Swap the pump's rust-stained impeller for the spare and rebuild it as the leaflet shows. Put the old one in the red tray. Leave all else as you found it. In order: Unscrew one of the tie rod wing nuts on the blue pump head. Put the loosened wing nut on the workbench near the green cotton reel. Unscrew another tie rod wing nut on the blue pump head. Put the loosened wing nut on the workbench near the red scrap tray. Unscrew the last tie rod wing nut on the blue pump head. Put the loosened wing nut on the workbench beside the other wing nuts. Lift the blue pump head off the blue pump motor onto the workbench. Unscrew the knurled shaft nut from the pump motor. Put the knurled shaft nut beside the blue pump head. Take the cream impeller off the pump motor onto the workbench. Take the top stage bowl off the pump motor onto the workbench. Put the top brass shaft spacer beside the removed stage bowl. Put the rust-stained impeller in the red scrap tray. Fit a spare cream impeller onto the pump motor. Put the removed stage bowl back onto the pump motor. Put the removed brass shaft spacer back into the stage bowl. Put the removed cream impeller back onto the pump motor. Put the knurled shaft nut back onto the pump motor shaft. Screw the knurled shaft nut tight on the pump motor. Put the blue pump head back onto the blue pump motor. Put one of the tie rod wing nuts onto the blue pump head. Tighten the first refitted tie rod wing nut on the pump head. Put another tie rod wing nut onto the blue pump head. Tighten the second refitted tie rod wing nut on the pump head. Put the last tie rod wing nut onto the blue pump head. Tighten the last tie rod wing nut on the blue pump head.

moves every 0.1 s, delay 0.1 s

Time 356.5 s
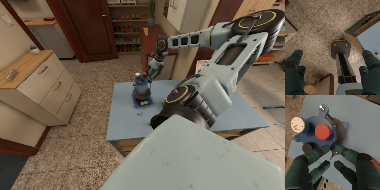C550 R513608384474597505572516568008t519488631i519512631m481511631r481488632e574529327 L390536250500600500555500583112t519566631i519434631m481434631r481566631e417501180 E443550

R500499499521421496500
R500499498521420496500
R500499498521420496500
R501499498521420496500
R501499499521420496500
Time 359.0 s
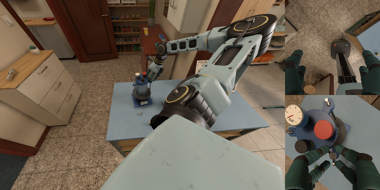C550 R513614384475597505585520549008t518488631i519512631m481513632r481488632e573530328 L390536250500600500555500583112t519566631i519434631m481434631r481566631e417501180 E443550

R500497498482570503500m500496499
R500489498
R500481498496517501500t501501500
R500481499505480499500
R500487499513451498500m500496498
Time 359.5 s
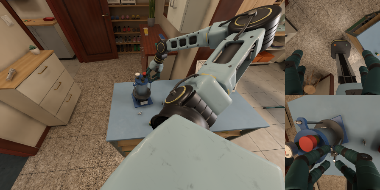C550 R513610384475597505597525497007t519488631i519512631m481511631r481488632e572526327 L390536249500600500555500583112t519566631i519434631m481434631r481566631e417501180 E443550

R501494499518432497500t500499500m500500499
R501498499520424497500m500502500
R501499499520422496500m500503501
R500499499521421496500
R500499498521421496500
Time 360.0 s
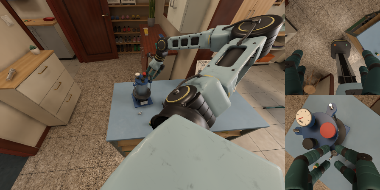C550 R513608384475597505564513576008t519488631i519512631m481512631r481488632e575530327 L390536250500600500555500583112t519566631i519434631m481434631r481566631e417501180 E443550

R500499498521420496500
R500499498521420496500
R500499499521420496500
R500500499520420496500
R500499499520421496500
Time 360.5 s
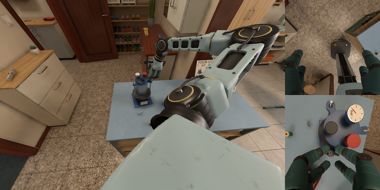C550 R513608384475597505454483587008t519487631i519512631m481512631r481488632e577535327 L390536250500600500555500583112t519566631i519434631m481434631r481566631e417501180 E443550

R500499498520421496500
R501501498520424497500
R501509498516438497500
R501518498511460498500
R500517499501498500500
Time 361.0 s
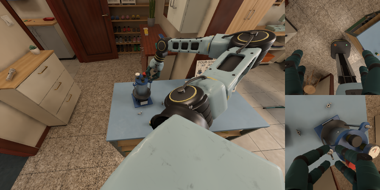C550 R513611384475597505404474511008t519487631i519512631m481512631r481488632e577539327 L390536250500600500555500583112t519566631i519434631m481434631r481566631e417501180 E443550

R500511499492533502500
R500504499485557503500
R500501498482568503500
R500500498481572503500
R500500498481574503500
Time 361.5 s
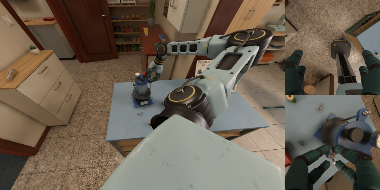C550 R513614384475597505425477562009t519486631i519512631m481514631r481488632e577538328 L390536250500600500555500583112t519566631i519434631m481434631r481566631e417501180 E443550

R500499498481575503500e498494500
R500499499481575504500t499502500m500498500
R500499499481575504500m500497499
R501499499481574504500
R501499499481574504500t500502499
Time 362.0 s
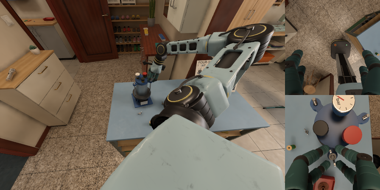C550 R512614384475597505514499599009t518487632i519512631m481514632r481488632e575535328 L390536250500600500555500583112t519566631i519434631m481434631r481566631e417501180 E443550

R501499498481574504500t500502499m500497499
R501499498480575504500m500497499
R500499498480574503500
R500499498480574503500m500496499
R500499498482571503500t501502499
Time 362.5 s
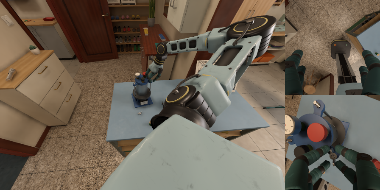C550 R513614384475597504593523530008t518487631i519512631m481514631r481488632e573530328 L390536249500600500555500583112t519566631i519434631m481434631r481566631e417501180 E443550

R500499498487552502500
R500499498493531501500
hold
hold
hold
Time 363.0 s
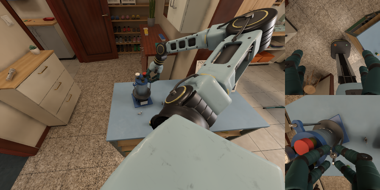C550 R513614384475597505595526483008t519488630i519512631m481512631r481488632e572528328 L390536250500600500555500583112t519566631i519434631m481434631r481566631e417501180 E443550

Rt499500501
R500497499500499500500
R501489499501494500500
R501480499504486500500
R501480499509466499500m500498499
R500487498514447498500t500499500
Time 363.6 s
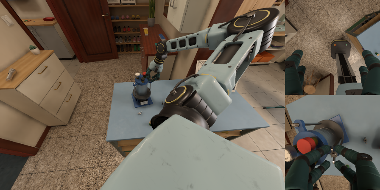C550 R513610384475597505596526491008t518488631i519512631m481511631r481488632e573527327 L390536250500600500555500583112t519566631i519434631m481434631r481566631e417501180 E443550

R500494498518432497500m500501500
R500498499520425496500m500502501
R500499499520422496500
R500500499521421496500
R500499498521420496500m500501500
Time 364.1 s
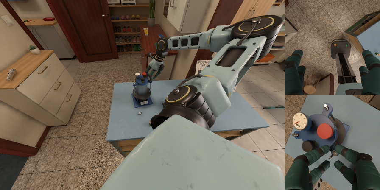C550 R513608384475597505572515568009t518487632i519512631m481512631r481488632e575531327 L390536250500600500555500583112t519566631i519434631m481434631r481566631e417501180 E443550

R501499498521420496500
R501499498521420496500
R500499499521420496500
R500499499521420496500
R500499499520421496500
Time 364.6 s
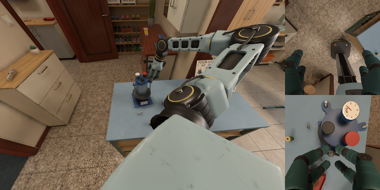C550 R513608384475597505464485592009t518487632i519512631m481512631r481488632e577536327 L390536250500600500555500583112t519566631i519434631m481434631r481566631e417501180 E443550

R500499498520421496500
R500501498520424496500
R501509498516438497500
R500518498510461498500
R500517499501498500500
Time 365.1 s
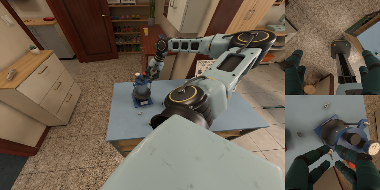C550 R513609384475597505406474522009t518487632i519512631m481512631r481488632e578538327 L390536250500600500555500583112t519566631i519434631m481434631r481566631e417501180 E443550

R500511499492532502500
R501504499485557503500e499499501
R501501498482568503500
R500500498481573503500
R500500498481574503500t501501499
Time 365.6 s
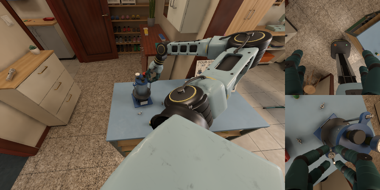C550 R513614384474597505419476554010t518486632i519512631m481513631r481488632e577539328 L390537250500600500555500583112t519566631i519434631m481434631r481566631e417501180 E443550

R500499498481574504500t501502499
R500499498481574504500m500498500
R500499498481574504500
R500499499481575503500t500502499m500497499
R501499499480575503500
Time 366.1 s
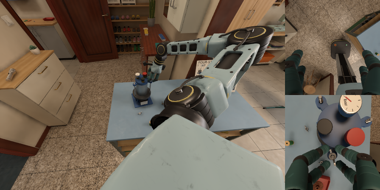C550 R513614384475597505503496600009t519487631i519512631m481514632r481488632e576536328 L390537250500600500555500583112t519566631i519434631m481434631r481566631e417501180 E443550

R501499499480575504500
R501499498481574504500m500497499
R500499498481574504500m500497499
R500499498481574503500t499502500
R500497498482570503500m500496499
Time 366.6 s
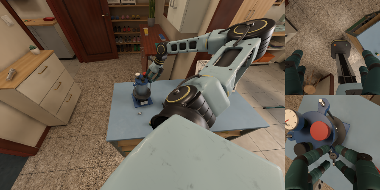C550 R513614384474597505585520549009t519487631i519512631m481514631r481488632e574532328 L390537250500600500555500583112t519566631i519434631m481434631r481566631e417501180 E443550

R500489498
R500481498496517501500
R500481498505480499500
R500487499513451498500t500499500
R501494499518433497500m500500499
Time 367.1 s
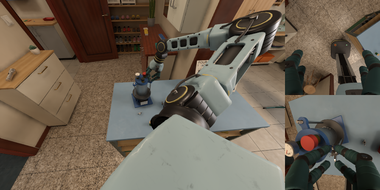C550 R513609384475597505597525503007t518489631i519512631m481511631r481488632e574529327 L390537249500600500555500583112t519566631i519434631m481434631r481566631e417501180 E443550

R501498499520424496500m500502500
R501499499521422496500
R500499499521421496500
R500499498521420496500
R500499498521420496500
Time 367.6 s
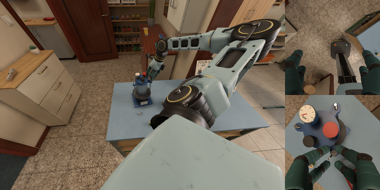C550 R513609384475597505556510582008t518488631i519512631m481512631r481488632e576533327 L390537250500600500555500583112t519566631i519434631m481434631r481566631e417501180 E443550

R500499498520420496500
R500499499520421496500
R500499499520421496500
R500499499521421497500
R500499499521420497500
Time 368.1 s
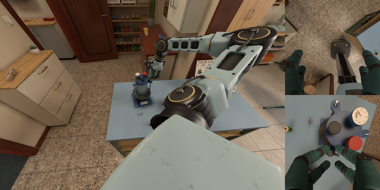C550 R513609384475597505454484587008t518488631i519512631m481512631r481488632e577537327 L390537250500600500555500583112t519566631i519434631m481434631r481566631e417501180 E443550

R501501498520423496500
R501509498516438497500
R500517498511461498500
R500517499501499500500e499505503
R500511499491534501500e498502503
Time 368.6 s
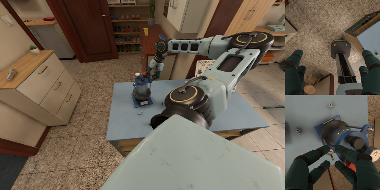C550 R513612384475597505404474509008t518488631i519512631m481512631r481488632e578540327 L390537250500600500555500583112t519566631i519434631m481434631r481566631e417501180 E443550

R500505499485558503500e498500502
R500502498482570503500t501500500
R500500498481574504500
R500499498480576504500
R500499498480576504500t500501500
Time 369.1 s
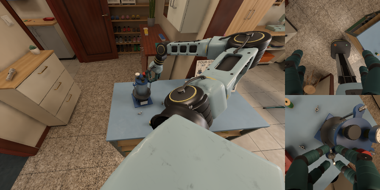C550 R513614384475597505440480578010t519486631i519512631m481514631r481488632e577538328 L390536250500600500555500583112t519566631i519434631m481434631r481566631e417501180 E443550

R500499499480576504500t500502500
R500499499480576503500
R501499499480576503500t500502499m500497500
R501499498480577503500
R501499498480577504500
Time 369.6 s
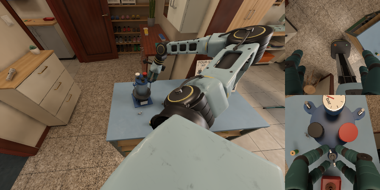C550 R513614384475597504537505593009t519487631i519512631m481514631r481488632e575535328 L390536250500600500555500583112t519566631i519434631m481434631r481566631e417501180 E443550

R501499498481577504500e497493500
R500499498482572503500t499502499m500496499
R500499498486553502500
R500499498492531501500
hold
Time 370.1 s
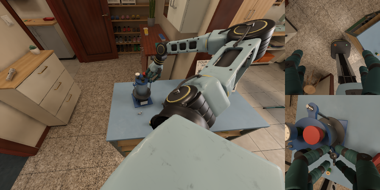C550 R513614384475597505594523524008t518487631i519512631m481514632r481488632e574532328 L390536249500600500555500583112t519566631i519434631m481434631r481566631e417501180 E443550

Rt500502500m500495498
Rm500494498
hold
hold
Rt500501500m500495498
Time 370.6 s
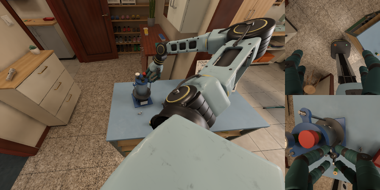C550 R513614384475597505596524517008t518488631i519512631m481513632r481488632e574532328 L390536249500600500555500583112t519566631i519434631m481434631r481566631e417501180 E443550

hold
hold
Rm500496498
R500497498501495500500
R500492498504487500500
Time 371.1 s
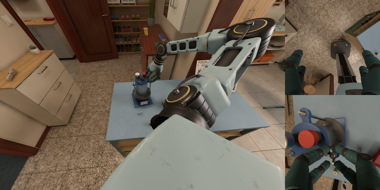C550 R513614384475597505596524517008t518488631i519512631m481512631r481488632e574532328 L390536249500600500555500583112t519566631i519434631m481434631r481566631e417501180 E443550

R501482498505482499500t500500499
R502470498505482499500t500499500
R511467494506475497500t500497500i500502500m500500499r500498500
R525475489509461495500m500504501
R538492484512445493500
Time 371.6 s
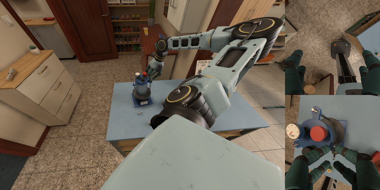C550 R513607384475597505590521537009t518487631i519513631m481509630r481487632e576531326 L390536249500600500555500583112t519566631i519434631m481434631r481566631e417501180 E443550

R546511481513433492500m500504501
R546527481513426491500
R541540482512423491500
R534548485511421491500
R528554487510420491500
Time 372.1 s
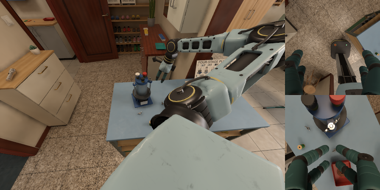C550 R529611378482598504532502595012t518486631i519514631m481514631r481486632e581531317 L390536250500600500555500583112t519566631i519434631m481434631r481566631e417501181 E443550

R522557489509420491500
R518559491508420491500
R514560492507420492500
R511561493505420492500
R508562495504422493500
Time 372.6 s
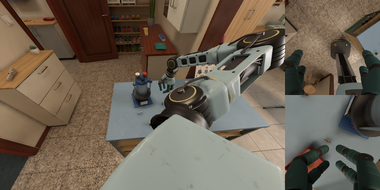C550 R538636374492600501424493565012t518486631i519514631m481514631r481486632e580538324 L390536250500600500555500583112t519566631i519434631m481434631r481566631e417501180 E443550

R506562496502427493500
R504558497501441494500
R503550497501462496500
R502536498
R501521498
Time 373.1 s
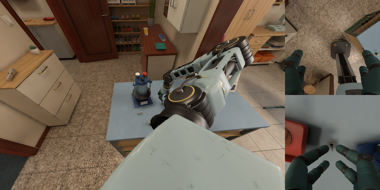C550 R541659373500600499401500488012t518486631i519514631m481514631r481486632e573547334 L390536250500600500555500583112t519566631i519434631m481434631r481566631e417501180 E443550

hold
hold
hold
hold
R500510499500502500500
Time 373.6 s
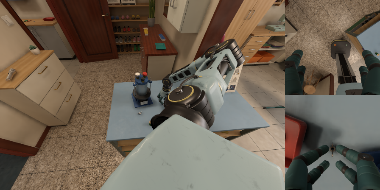C550 R541663373500600500401500485012t518486631i519514631m481514631r481486632e572548336 L390536250500600500555500583112t519566631i519434631m481434631r481566631e417501180 E443550

R501520500500503500500
R501525500
R501522499
R500514499
hold
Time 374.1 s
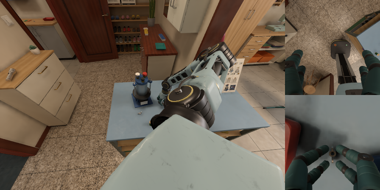C550 R541670373500600500401500488012t518486631i519514631m481514631r481486632e568552339 L390536250500600500555500583112t519566631i519434631m481434631r481566631e417501180 E443550

hold
Rt500505500i500494499m500496500r500506499
Ri500494499
Rt500505500i500495500m500496500r500506500
Rt500505500i500496500m500496500r500505500
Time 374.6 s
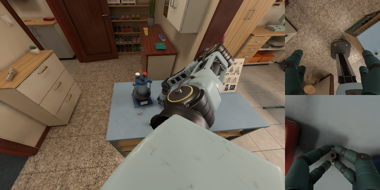C550 R541671373500600500401500488003t518490631i519510631m481511631r481490631e568553339 L390536250500600500555500583112t519566631i519434631m481434631r481566631e417501180 E443550

Rt500505500i500496500m500496500r500505500
Rt500501500i500499500m500499500r500501500
Rt500504498i500493497m500494497r500506497
Rt500507496i500487494m500489495r500512494
Rt500509495i500485492m500486493r500515492
Rr500514493
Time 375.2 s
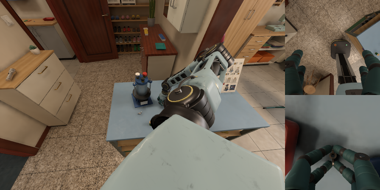C550 R541671373500600500401500488000t518493631i519508631m481509631r481493631e568553339 L390536250500600500555500583112t519566631i519434631m481434631r481566631e417501180 E443550

Ri500486493
hold
hold
R500493499
R500485499
R500469499500498500500e516487486
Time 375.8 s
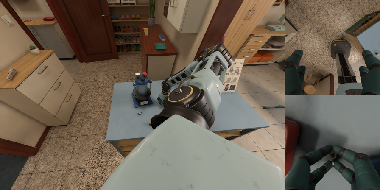C550 R541670373500600500401500488000t518493630i519508630m481509630r481494631e568552338 L390536250500600500555500583112t519566631i519434631m481434631r481566631e417501180 E443550

R500454498500497500500
R500438498500495501500
R500428498500493501500
R499421499500492500500
R498418500500491500500
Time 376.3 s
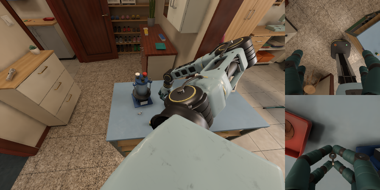C550 R541650373500600501402500482000t518493630i519508630m481509630r481494631e576544331 L390536249500600500555500583112t519566631i519434631m481434631r481566631e417501180 E443550

R494418502499491500500
R491418505499491500500
R484421509499492500500e506494488
R476424514499492500500
R465431520499491500500
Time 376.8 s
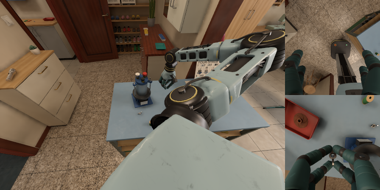C550 R537619375500600501404500471000t518493630i519508630m481509630r481494631e582536320 L390537250500600500555500583112t519566631i519434631m481434631r481566631e417501181 E443550

R455439526500491500500
R446450531500491500500
R439460535500492500500
R434471537500492500500
R432480538500492501500
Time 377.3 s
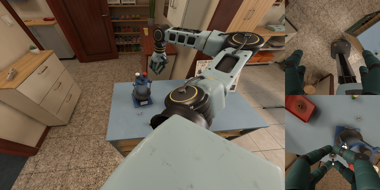C550 R516597389501600500409501459000t518493630i519508630m481509630r481494631e571543335 L390537250500600500555500583112t519566631i519434631m481434631r481566631e417501180 E443550

R433492538500492501500
R437503535500493501500
R450520527501495500500
R464533518501497500500
R479538509
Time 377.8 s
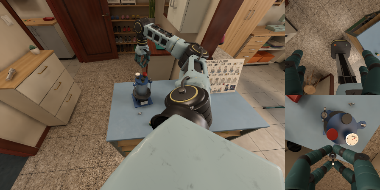C550 R496597401500600499412500452000t518493630i519508630m481509630r481494631e552557348 L391537249500600500555500583112t519566631i519434631m481434631r481566631e418501180 E443550

R490536503
R497526500
hold
hold
hold
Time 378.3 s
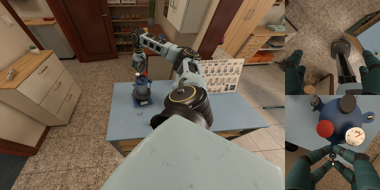C550 R492609403500600500413500451000t518493630i519508630m481509630r481494631e547562350 L391537249500600500555500583112t519566631i519434631m481434631r481566631e418501180 E443550

R500500498
hold
hold
R501503498
R501507497
R501510497
